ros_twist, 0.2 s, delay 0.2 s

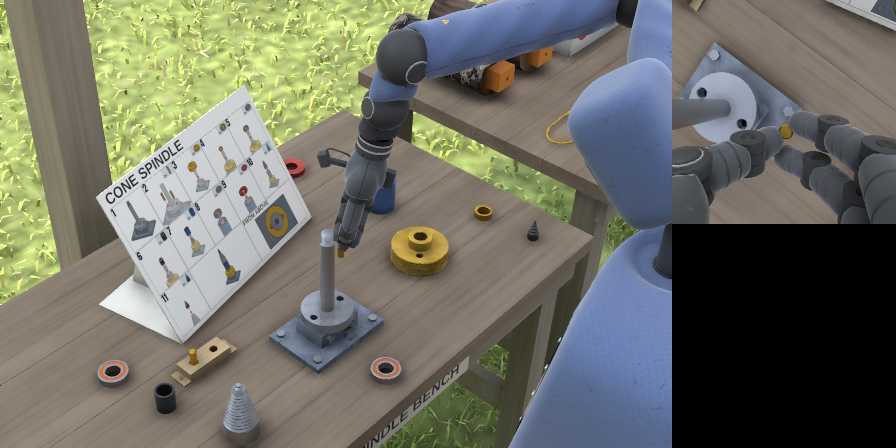R 690 -180 148, 11 21 -97, 55 -83 -12, 0, tips 0 -12 175, 15 13 179, -15 3 175. Base. Camera -254 856 1297, 53 -57 -62, -73 -69 1

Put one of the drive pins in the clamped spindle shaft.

twist: {linear: {x: -0.029, y: 0.060, z: -0.032}, angular: {x: 0.00, y: 0.00, z: 0.00}}
gripper: {position: 0.000}
thumb: {thumb_x: 0.000, thumb_y: 0.000, thumb_z: 0.000}
index: {index_x: 0.000, index_y: 0.000, index_z: 0.000}
middle: {middle_x: 0.000, middle_y: 0.000, middle_z: 0.000}
cmd_vel: {linear: {x: 0.000, y: 0.000}, angular: {z: 0.00}}
